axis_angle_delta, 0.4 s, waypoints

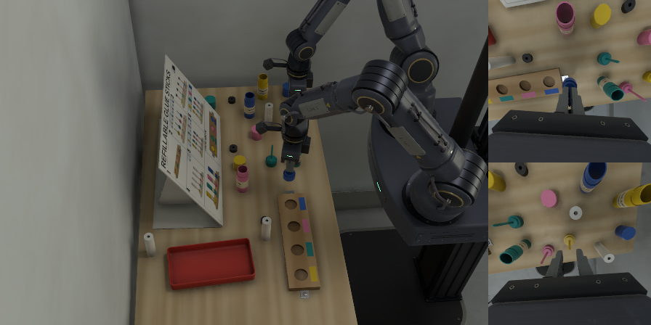R 368 -263 113, 0 0 -100, -10 -100 0, 26. L 411 -20 112, 0 -1 -100, -26 -96 1, 5. Base. Camera 636 1059 1430, -6 -64 -77, -100 7 1

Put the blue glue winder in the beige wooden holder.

right position: 0.0 0.0 0.0
left position: -0.1 6.0 -1.9; rotation: 0.05 0.09 0.99 4.6; gripper: 0.0
base: 0.0 0.0 0.0
